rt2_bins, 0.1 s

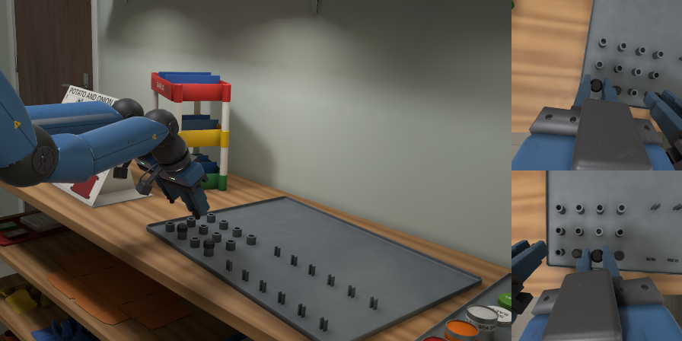R 695 -63 103, 51 6 -86, 11 -99 0, 23. L 713 58 102, 52 -6 -85, -9 -100 1, 23. Base. Camera -64 -988 527, 68 68 -27, 71 -70 6

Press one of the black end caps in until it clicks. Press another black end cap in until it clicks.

0 129 124 145 128 124 128 255 134 133 146 128 125 128 255 128 128 128
